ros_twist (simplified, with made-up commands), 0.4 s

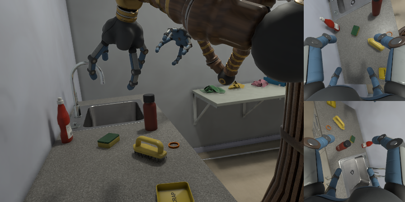R 499 -344 393, 55 62 -56, 79 -61 10, 153, tips 0 -90 179, 83 0 179, 0 83 179, -83 0 179. L 699 163 369, 32 -43 -85, -76 -64 4, 153, tips 0 90 179, 83 0 179, 0 -83 179, -83 0 179. Camera 555 894 453, 5 -96 -26, -100 -3 -7

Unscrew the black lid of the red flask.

right_twist: {linear: {x: 0.045, y: 0.021, z: -0.159}, angular: {x: -0.19, y: -0.27, z: 0.36}}
right_gripper: {position: 0.132}
right_thumb: {thumb_x: 0.000, thumb_y: 0.027, thumb_z: 0.000}
right_index: {index_x: -0.012, index_y: 0.000, index_z: 0.000}
right_middle: {middle_x: 0.000, middle_y: -0.012, middle_z: 0.000}
right_ring: {ring_x: 0.012, ring_y: 0.000, ring_z: 0.000}
left_twist: {linear: {x: -0.039, y: -0.219, z: -0.070}, angular: {x: 0.47, y: -0.08, z: -0.69}}
left_gripper: {position: 0.122}
left_thumb: {thumb_x: 0.000, thumb_y: -0.028, thumb_z: 0.000}
left_index: {index_x: -0.035, index_y: 0.000, index_z: 0.000}
left_middle: {middle_x: 0.000, middle_y: 0.036, middle_z: 0.000}
left_ring: {ring_x: 0.035, ring_y: 0.000, ring_z: 0.000}
